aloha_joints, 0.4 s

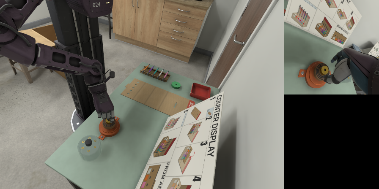R joints 64 61 -114 118 10 -65 111, 407 -244 90, 1 0 -100, 95 -32 1, 28, tips 12 11 104, 12 68 105, 6 36 62, -9 34 55, -18 33 50. Torso joints 757. Base. Camera 712 -485 598, -39 60 -70, 78 62 10
[1.116, 1.058, -1.988, 2.061, 0.171, -1.140, 1.932, 0.35, 0.012, 0.011, 0.104, 0.012, 0.068, 0.105, 0.006, 0.036, 0.062, -0.009, 0.034, 0.055, -0.018, 0.033, 0.050, 0.757, 0.000, 0.000, 0.000]

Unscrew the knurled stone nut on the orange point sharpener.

[1.043, 1.008, -1.981, 1.969, 0.115, -1.102, 1.975, 0.20, 0.014, 0.023, 0.103, 0.013, 0.056, 0.104, 0.006, 0.036, 0.061, -0.009, 0.034, 0.055, -0.018, 0.033, 0.049, 0.757, 0.000, 0.000, 0.000]
